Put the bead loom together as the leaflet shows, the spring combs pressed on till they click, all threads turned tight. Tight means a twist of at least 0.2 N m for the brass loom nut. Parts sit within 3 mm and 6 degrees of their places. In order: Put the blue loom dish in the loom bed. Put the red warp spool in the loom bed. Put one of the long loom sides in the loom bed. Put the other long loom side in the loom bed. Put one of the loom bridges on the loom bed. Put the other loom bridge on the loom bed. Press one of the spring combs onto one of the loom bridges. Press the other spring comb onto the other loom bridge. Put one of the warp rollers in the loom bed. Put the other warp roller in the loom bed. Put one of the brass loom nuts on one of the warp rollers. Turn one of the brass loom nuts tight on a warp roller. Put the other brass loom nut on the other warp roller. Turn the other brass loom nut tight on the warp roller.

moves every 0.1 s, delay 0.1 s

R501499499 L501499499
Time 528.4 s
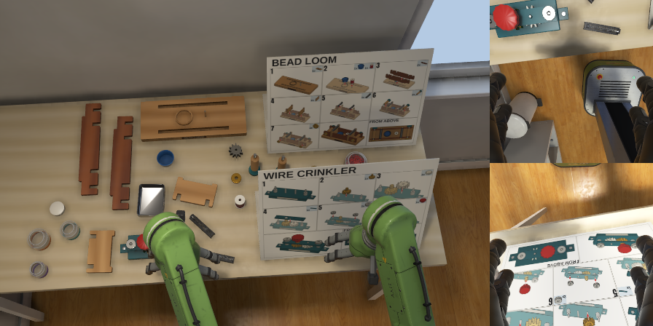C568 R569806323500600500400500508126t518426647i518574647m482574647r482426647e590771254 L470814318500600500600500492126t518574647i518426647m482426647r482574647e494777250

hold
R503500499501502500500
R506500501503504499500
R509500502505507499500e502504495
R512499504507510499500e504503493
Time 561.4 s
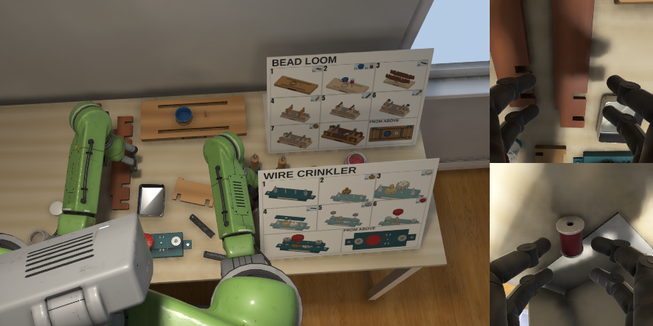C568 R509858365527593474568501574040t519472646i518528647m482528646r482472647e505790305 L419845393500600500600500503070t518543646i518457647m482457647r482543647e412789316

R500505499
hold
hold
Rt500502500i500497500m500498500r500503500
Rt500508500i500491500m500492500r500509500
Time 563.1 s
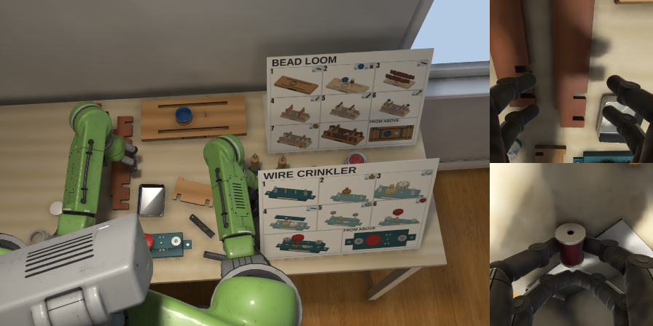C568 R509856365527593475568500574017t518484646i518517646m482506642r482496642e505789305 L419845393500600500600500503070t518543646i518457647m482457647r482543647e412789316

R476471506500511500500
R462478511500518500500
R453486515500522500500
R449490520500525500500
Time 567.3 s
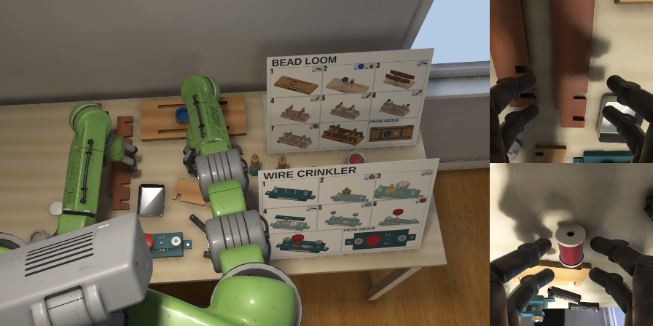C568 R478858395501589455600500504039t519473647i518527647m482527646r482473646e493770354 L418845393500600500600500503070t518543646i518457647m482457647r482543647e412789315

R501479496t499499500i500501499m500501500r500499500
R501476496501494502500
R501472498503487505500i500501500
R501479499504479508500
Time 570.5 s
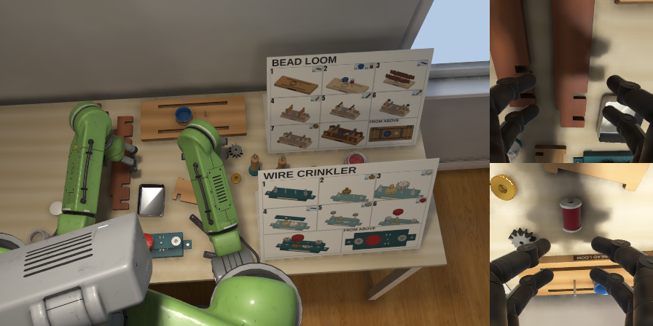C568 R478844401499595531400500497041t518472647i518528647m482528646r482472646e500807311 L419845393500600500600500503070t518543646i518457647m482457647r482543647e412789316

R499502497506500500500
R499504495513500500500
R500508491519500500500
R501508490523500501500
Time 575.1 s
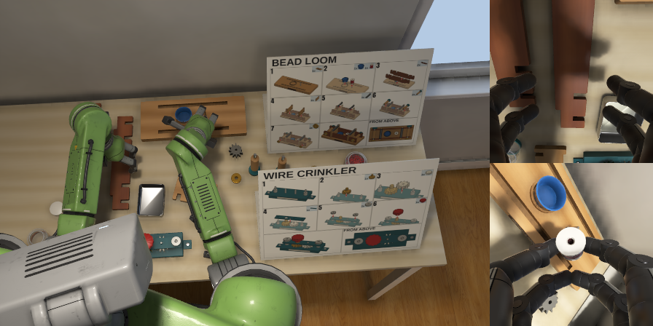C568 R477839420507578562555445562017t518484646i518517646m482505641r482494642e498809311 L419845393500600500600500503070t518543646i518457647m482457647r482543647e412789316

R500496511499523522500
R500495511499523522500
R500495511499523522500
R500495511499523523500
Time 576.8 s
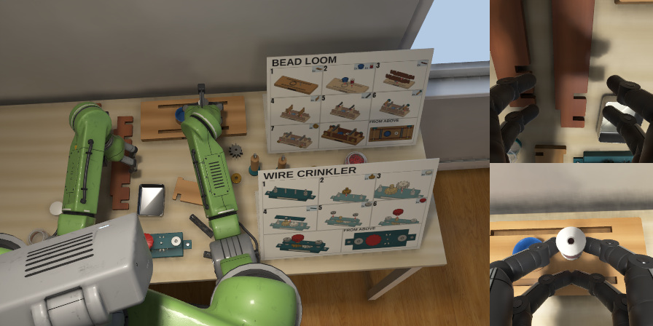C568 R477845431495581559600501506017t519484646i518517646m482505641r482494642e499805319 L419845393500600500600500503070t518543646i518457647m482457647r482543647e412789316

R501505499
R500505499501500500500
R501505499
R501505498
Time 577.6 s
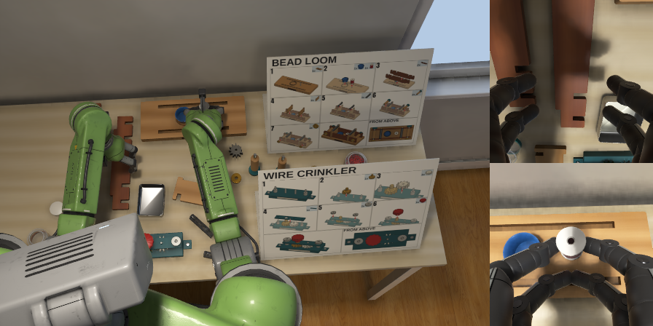C568 R477850430496580560600500506017t519484646i518517646m482505641r482494642e499806318 L419845393500600500600500503070t518543646i518457647m482457647r482543647e412789316

R500504499
R500504499
R500504499i501475489
R501505499
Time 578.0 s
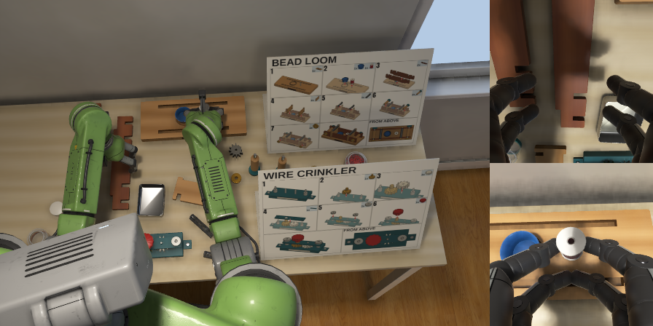C568 R477852430496580560600501506017t518484646i518517646m482505641r482494642e499806318 L419845393500600500600500503070t518543646i518457647m482457647r482543647e412789316

R501505499
R501505499
R500504499
R500504499
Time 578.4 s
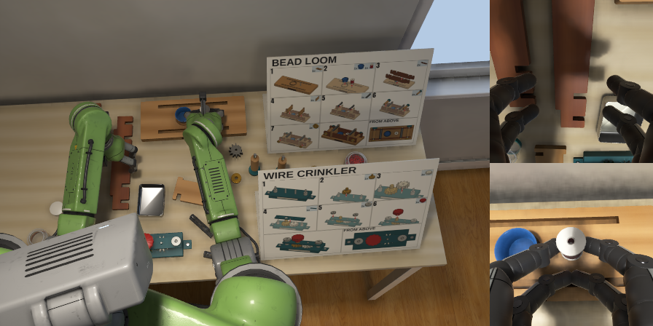C568 R477855430496580560600501506017t518484646i518517646m482505641r482494642e499806318 L419845393500600500600500503070t518543646i518457647m482457647r482543647e412789316

R500504499
R500503499
hold
hold
Rt500511496i501484494m500493497r500507497
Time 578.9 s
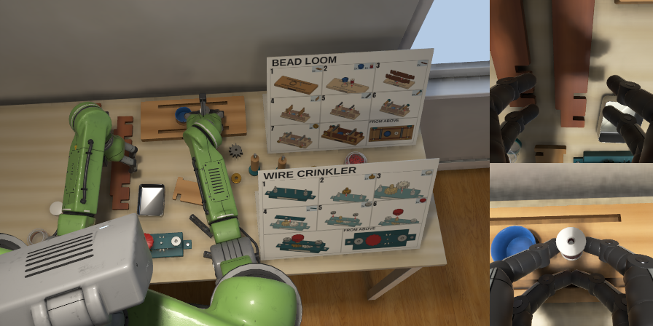C568 R477856430496580560600500506017t518484646i518517646m482505641r482494641e499806318 L419845393500600500600500503070t518543646i518457647m482457647r482543647e412789316

Rt500502499i500497499m500499499r500501499
Rt500499500i500501500m500501500r500499500
Rt500499500i500501500m500501500r500499500
Rt500498500i500501500m500502501r500498501
Rt500498500i500502500m500503501r500497501
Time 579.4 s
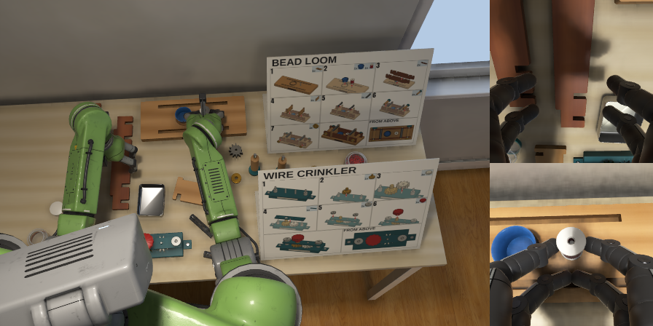C568 R477856430496580560600501506023t518481646i518520647m482507642r482493642e499806318 L419845393500600500600500503070t518543646i518457647m482457647r482543647e412789316

Rt500493500i500506500m500512503r500488503
Rt500495500m500518504r500483504
Rm500521505r500480505
Rm500520504r500481504
Rt501499500m500517503r500484503
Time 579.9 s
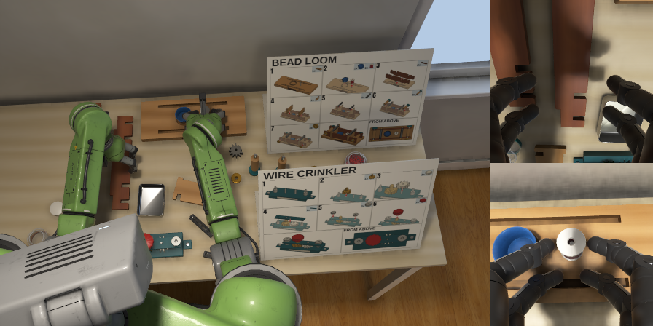C568 R477855431496580560600501506034t518476646i518525647m482521645r482479645e499806318 L419845393500600500600500503070t518543646i518457647m482457647r482543647e412789316

Rm500513503r500487503
Rr500491502
Rr500494502
Rm500505502r500496501
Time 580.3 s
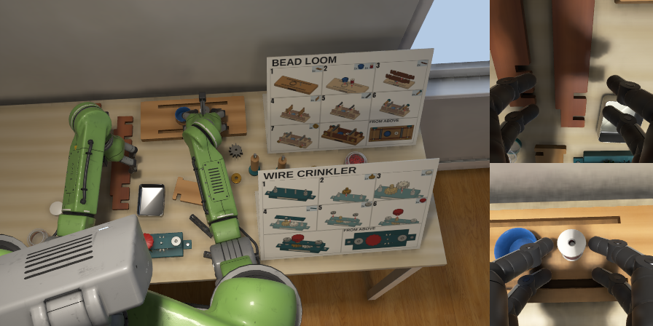C568 R476855431496580560600501506035t519475646i518525647m482530647r482469647e499806318 L419845392500600500600500503070t518543646i518457647m482457647r482543647e412789316

R501501499m500504502r500497501 L501503500
R501492499m500503502r500499501 L501513500
R501482499m500502501r500501500 L501521500
R501472499m500496499r500505499 L501525499500500501500
R501470498m500493498r500506499 L501524498
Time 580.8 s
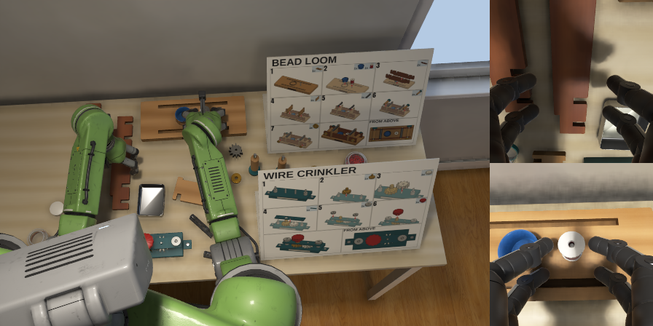C568 R477850431496580560600500506035t519475646i518525647m482533648r482468648e499806318 L419852393500600500600500503070t518543646i518457647m482457647r482543647e413792316

R500472499r500505499 L500524498
R500477500m500496499 L500520499
R500487500r500502500 L500515499
L500509499
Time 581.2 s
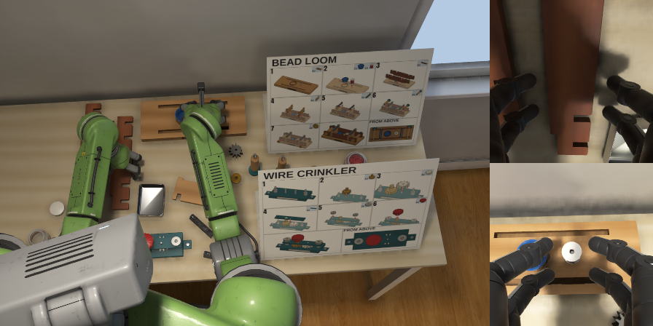C568 R477840431496580560600500506035t519475646i518525647m482526646r482474647e498805319 L419861393500600500600500502070t518543646i518457647m482457647r482543647e413794316

Rr500501500 L500504499
hold
Lt500495500i500504500m500505500r500495500
Lt500490500i500510500m500510500r500490500
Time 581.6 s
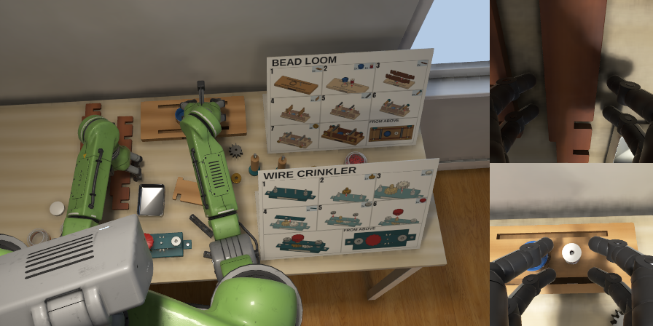C568 R477840430496580560600501506035t519475646i518525647m482525646r482475647e498804320 L419862393500600500600500502071t518543646i518457647m482457647r482543646e413795316

Lt500489500i500512500m500512500r500488500
Lt500495500i500511500m500506500r500489500
Lt500496500i500505500m500505500r500495500
Lt500501500i500504500m500505500r500495500
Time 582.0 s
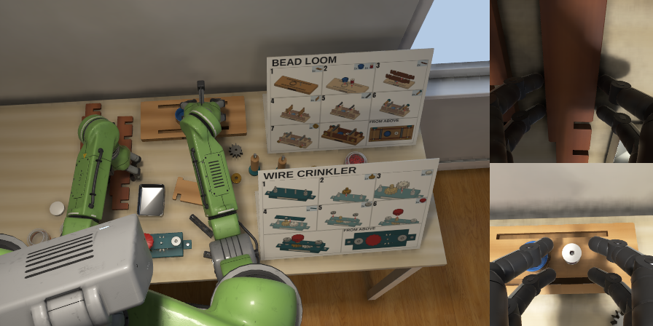C568 R477840431496580560600501506035t519475646i518525647m482525646r482475647e498804320 L419862393500600500600500503052t518533647i518465647m482465647r482535646e413795316

Lt500494499i500509499m500509499r500492499
Lt500486497i500520496m500519496r500481496
L501503498t500480494i500528492m500527492r500474493
Lr500476493
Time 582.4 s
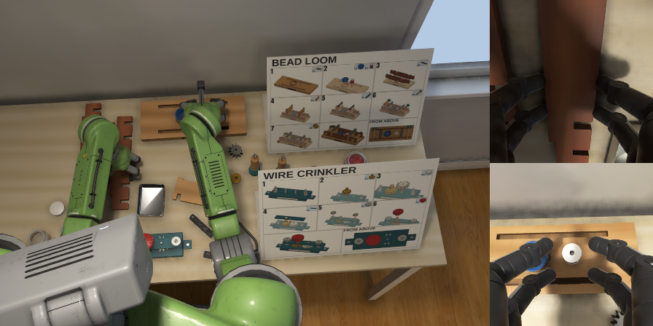C568 R477840431496580560600501506035t519475646i518525647m482525646r482475647e498804320 L419862393499600500600501503047t518530646i518467646m482467646r482531646e413795316

Lt500484495i500524493m500524493r500479494
Lt500485496i500523494m500522494r500481495
Lt500486497i500522495m500521495r500482496
hold
Lt500487497i500521495m500520495r500483496
R502498496499497499500t500503500i500497500m500497500r500503500 L500498498i500520495m500519495r500484496
R505494488498490496500t500504499i500493498m500494499r500507498 L500487498
R509489479497482492500t500501500i500498500m500499500r500501500 L502474499500500497500m500519496
R512485472496475490500t500503500i500495499m500496499r500504499 L508466500500500489500
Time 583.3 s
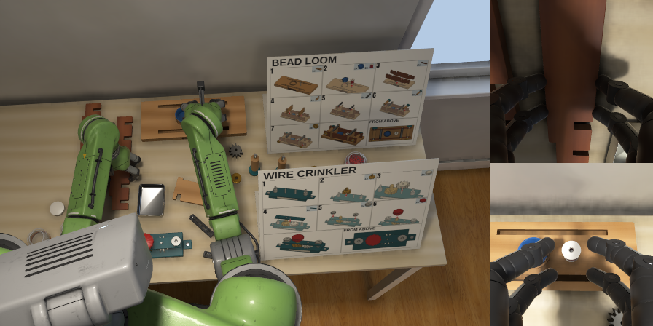C568 R478839428494581558599497515028t519478646i518521646m482522646r482479646e500806317 L419859393500600500600500502048t518531646i518467646m482467646r482531646e412793315

R514483468495471489500t500509497i500488496m500488496r500512496 L513466500499502481500
R514482466495469488500t500500501i500501501m500500501r500499501 L517473500499503474500
R514483467496468488500i500505502e508503493 L519480501498503469500
R514484468497468489500t500495502i500507502r500493502e508503495 L521484502498503467500t500488497i500519496m500518496r500485497
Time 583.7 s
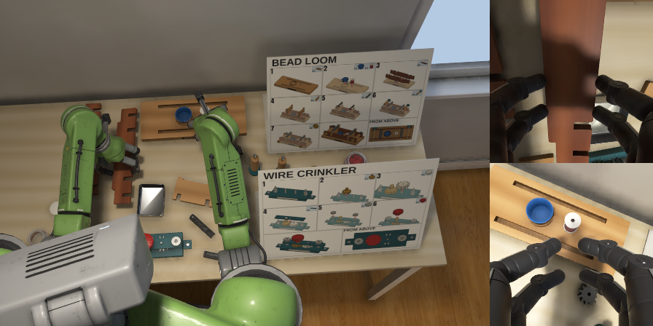C568 R483832414485586549583484553020t519481646i518517646m482517645r482483645e504807313 L425847393528596499596472500048t518531646i518467646m482467646r482531646e409789317

R513484469497468490500e507501496 L521484503498503466500
R513484469498468490500e507498497 L522483502499503466500
R513485470498468491500e506498499 L522483501499503466500
R510486472499468491500 L522484501499503466500
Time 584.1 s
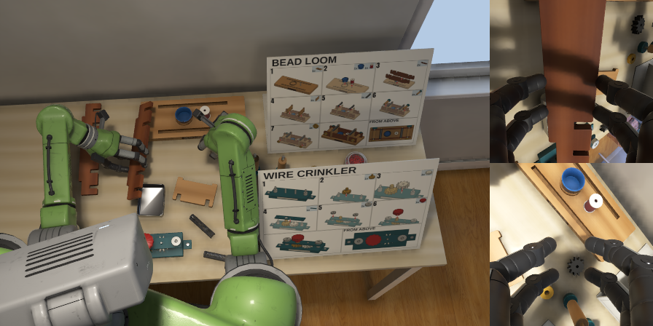C568 R487826402478590539548476584028t519478647i518522647m482521647r482478646e507807310 L435840394568573494573432497048t518531646i518467646m482467646r482531646e405787322

R506486478499467492500 L521485501499503468500
R499489486500467492500 L518487502499502472500e494504517
R491491495501467493500 L513491501500502480500
R482494504502467494500 L507495500500501489500
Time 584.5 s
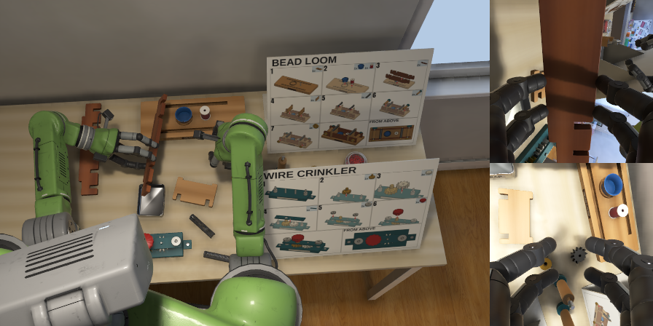C568 R488821394473592528503472596028t519478647i518522647m482521647r482478646e507805313 L444834395591539490539408497048t518531646i518467646m482467646r482531646e402788329

R476494511502467495500
R473496515503467496500
R472496517504468496500
R472496517505468497500
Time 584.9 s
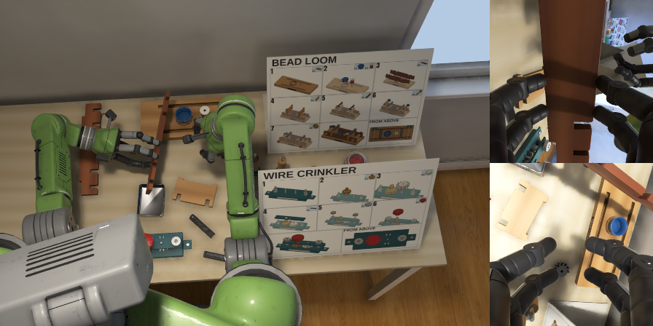C568 R478819399469594518457470585028t519478647i518522647m482521647r482478646e504800323 L445833395594534489533406496048t518531646i518467646m482467646r482531646e402788330

R472496517506468497500
R472496516507468498500
R473496516507468498500
R473496516507468498500
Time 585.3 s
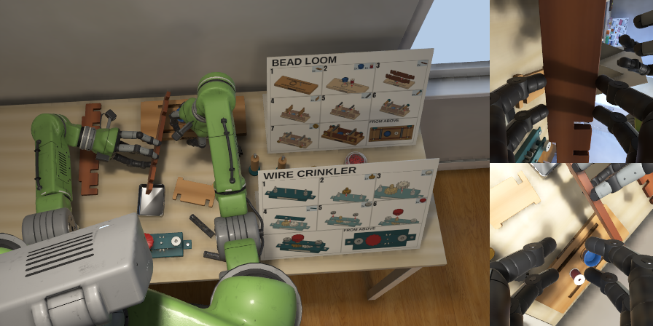C568 R466818406467594510423467554028t519478647i518522647m482521647r482478646e499794333 L445833395594534489534406496048t518531646i518467646m482467646r482531646e402788330

R475496515507470499500
R478496513506473499500
R484497509505480499500
R492498504503490500500
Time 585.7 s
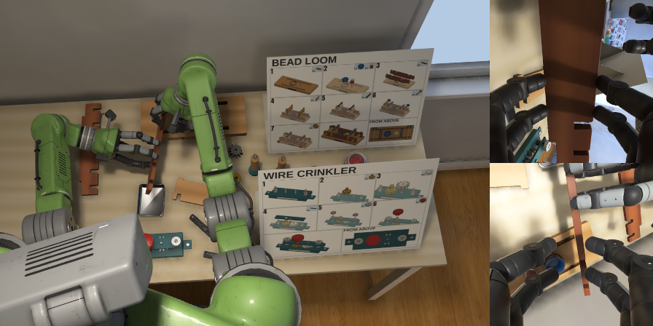C568 R456817412466594503407466516028t519478647i518522647m482521647r482478646e494787341 L445833395594534489534406496048t518531646i518467646m482467646r482531646e402788329

R499499500
hold
hold
R501499499500500500500
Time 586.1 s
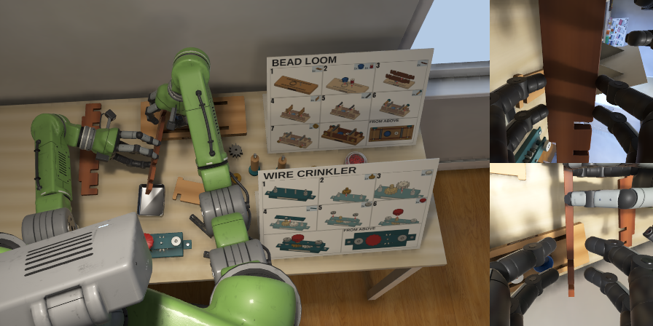C568 R455817413466594503407466511028t519478647i518522647m482521647r482478646e494787341 L445833395594534489533406496048t518531646i518467646m482467646r482531646e402788329

hold
L501499499
R501499498
hold
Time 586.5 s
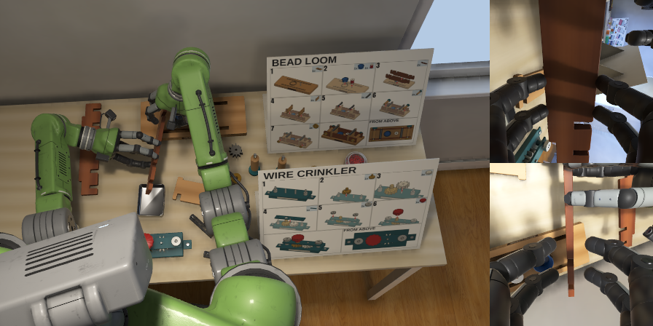C568 R455817413466594503407466511028t519478647i518522647m482521647r482478646e493787341 L445833395594534489533406496048t518531646i518467646m482467646r482531646e402788329

hold
hold
R499505498
R497512498500500499500 L501499499
R496516497
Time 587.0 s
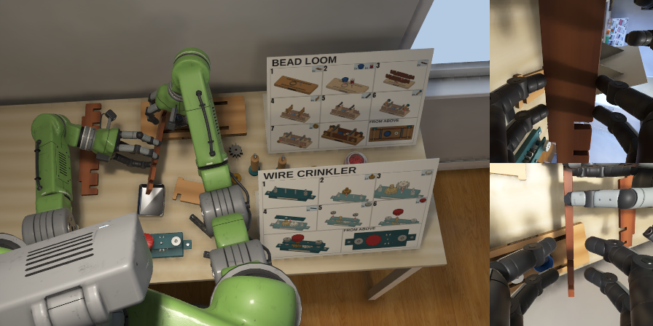C568 R454818413466594503407466511028t519478647i518522647m482521647r482478646e493788341 L445833395594534489533406496048t518531646i518467646m482467646r482531646e402788329

R495515497500500499500
R495515498
R496514498
R497512499
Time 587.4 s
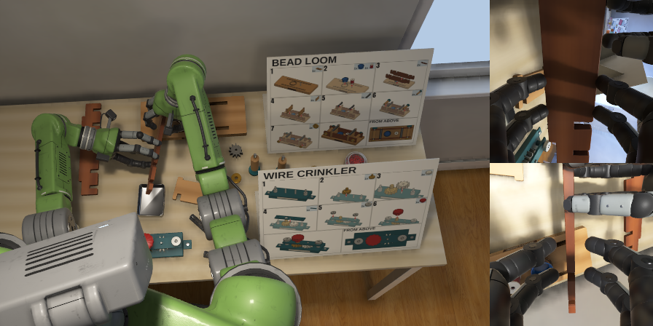C568 R452825413468595503406467511028t519478647i518522647m482521647r482478646e492789340 L445833395594534489533406496048t518531646i518467646m482467646r482531646e402788329

R498510499
R499506499
hold
hold
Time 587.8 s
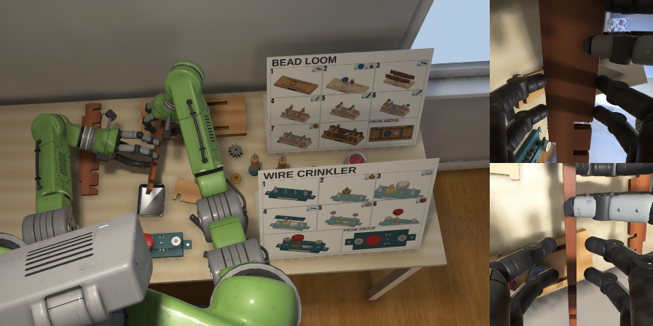C568 R451829413468595503406467511028t519478647i518522647m482521647r482478646e492790339 L445833395594534489533406496048t518531646i518467646m482467646r482531646e402788329

Rt500504500i500497500m500497500r500502500
Rt500506500i500495500m500494500r500505500
Rt500506500
Rt500506500i500495500m500494500r500505500
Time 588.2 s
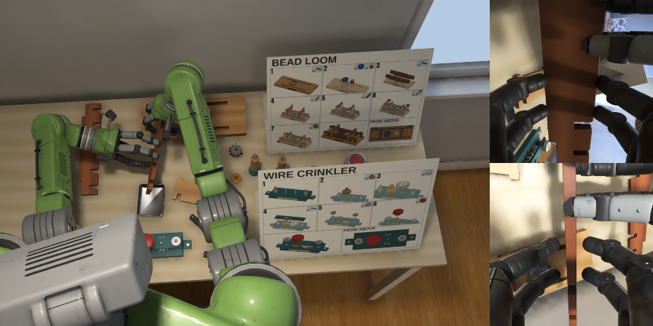C568 R451829413467595503406467511019t519483647i518518647m482517647r482482646e492790339 L445833395594534489533406496048t518531646i518467646m482467646r482531646e402788329

Rt500506500i500495500m500494500r500505500
Rt500506500i500495500m500494500r500505500
Rt500506500i500495500m500494500r500505500
Rt500501499i500495500m500499499r500505500
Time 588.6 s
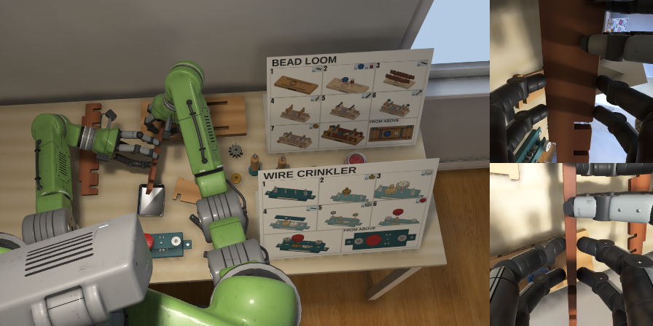C568 R451829413467595503406467511008t519489648i518513647m482512648r482487646e492790339 L445833395594534489533406496048t518531646i518467646m482467646r482531646e402788329

Ri500499500r500505500
Rt500509496i500491496m500488495r500508496
Rt500522489i500473484m500470484r500526485
Rt500532480i500459470m500456469r500539471
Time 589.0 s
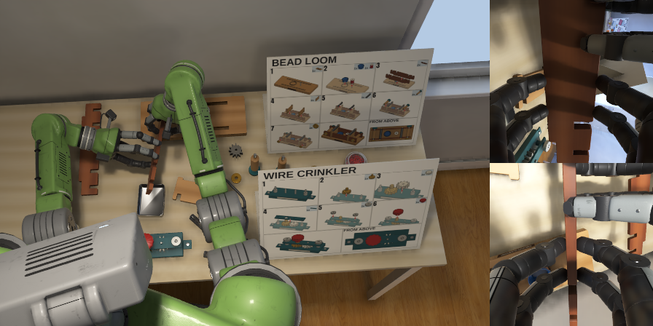C568 R451829413468595503406467511005t519490646i518511646m482510646r482490646e492790339 L445833395594534489533406496048t518531646i518467646m482467646r482531646e402788329

Rt500535477i500455466m500454464r500543467
hold
Ri500456467m500455465
Rr500542468
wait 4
R501498498
hold
R501498499
hold
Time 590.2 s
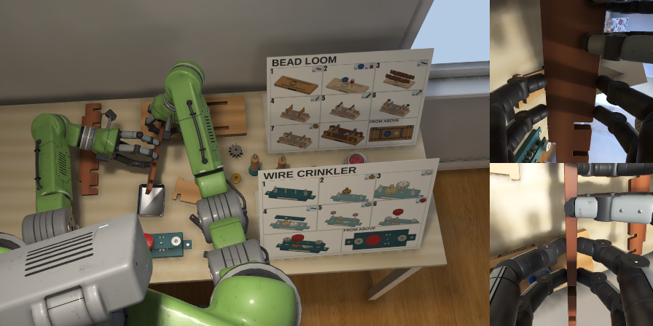C568 R451829413467595503406467511003t519491646i518510646m482510646r482491645e492790339 L445833395594534489533406496049t518532646i518467647m482467646r482532646e402788329

Lt500487497i500519495r500484496
Lt500493498i500510498m500509498r500492498
Lt500501500i500500501m500501500r500500501
Li500499500m500499500r500501500
Lt500501500i500498500m500498500r500501500
Lt500501500i500498500m500498500r500501500
Lt500502500i500497500m500497500r500502500
Lt500509500i500492500m500492500r500508500
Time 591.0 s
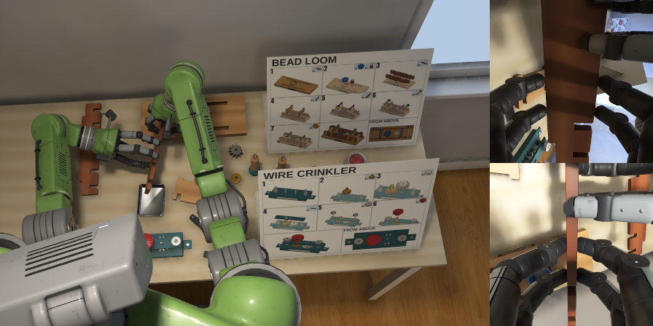C568 R451829413467595503406467511003t519492646i518510646m482509646r482491645e492790339 L445833395594534489533406496054t518534646i518465647m482465646r482534646e402788329

Lm500493500r500508500
hold
Rt499533478i500456465r500542467
hold
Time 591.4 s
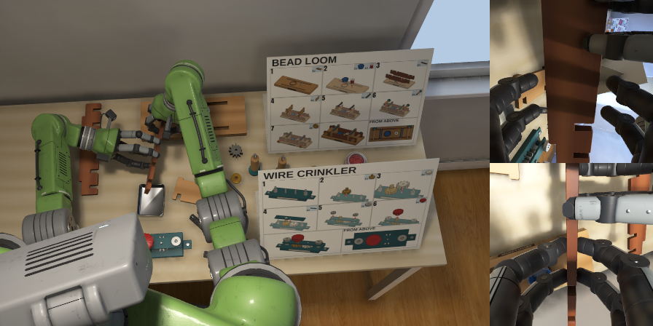C568 R451829413467595503406467511003t519492646i518510646m482509646r482491645e492790339 L445833395594534489533406496069t518543646i518458647m482458646r482542646e402788329

hold
L492496499
L483493500
L478491502
R501499499499502500500 L478491502500500501500t500501500i500499500m500499500r500502500
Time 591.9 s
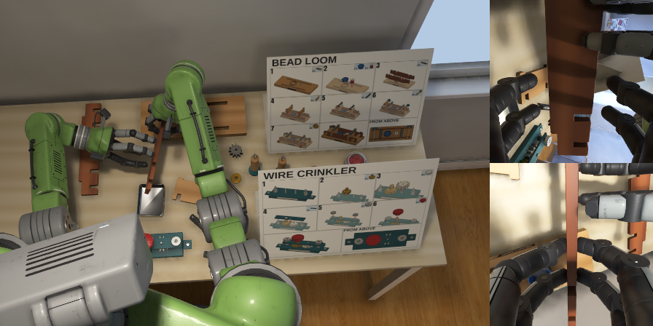C568 R451829413467595503406467511003t519492646i518510646m482509646r482491645e492790339 L439831395594534489533406496069t518543646i518458647m482458646r482542646e400786331

R505500501498508498500 L477493502500499505500
R511502503497515497500 L476495502500499511500
R517504505496523496500 L473499502500498521500m500499500
R520505506495528495500 L470501504501497529500
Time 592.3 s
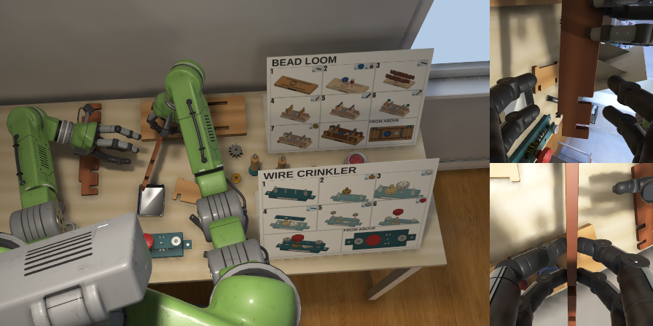C568 R455830415472596505409472530003t519492646i518510646m482509646r482491645e493790339 L428830397588548491547412497071t518543646i518457647m482457646r482543646e398783331

R521505507495530494500 L469503505501496533500e505498493
R521505508495530494500 L469504505501497534500e507500495
R521505508495530494500 L469504505501497534500
R520504509495530494500 L469504505501496534500
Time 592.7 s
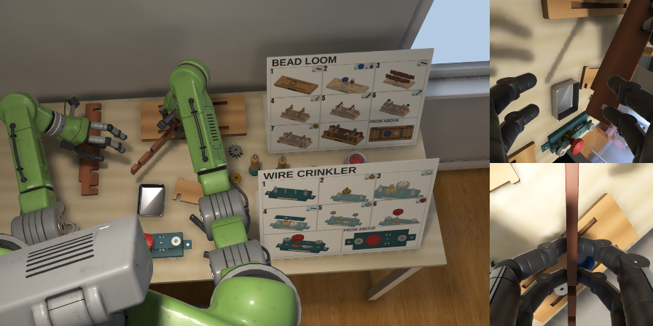C568 R464833418483598507429482568003t519492646i518510646m482509646r482491645e493789341 L414833400557582496582443499071t518543646i518457647m482457646r482544646e400782328

R520505508495530495500 L469505505501496534500
R521505508495530495500 L470507505501497534500
R521505508495530494500 L473512505501497531500
R521506508495530494500 L477518503501497527500
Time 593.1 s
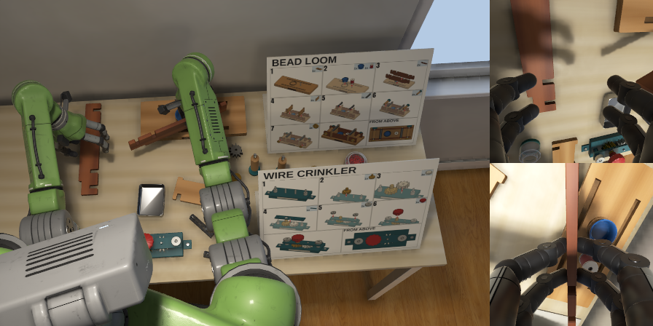C568 R472835422493600504463493593003t519492646i518510646m482509646r482491645e494785345 L400836402516599499599484504071t518544646i518457647m482457646r482544646e404784327

R518512507496527495500 L486523501501498517500
R515518506497522496500 L495523500
R509521503498513497500 L500516499500500502500
R504520500e500494504 Le501507502
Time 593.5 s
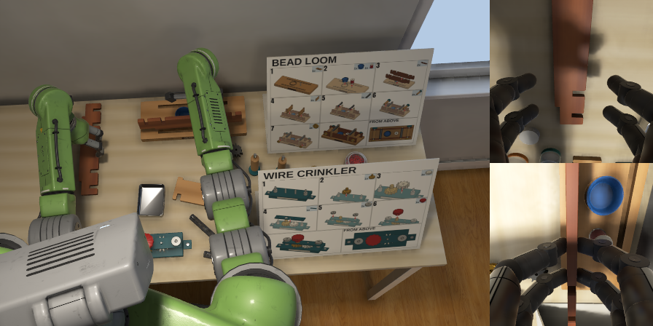C568 R478842425500600500493500600003t519492646i518510646m482509646r482491645e494779349 L396845403501600500600499506071t518544646i518457647m482457646r482544646e406789326

R502513498
R501504498501500501500
hold
hold
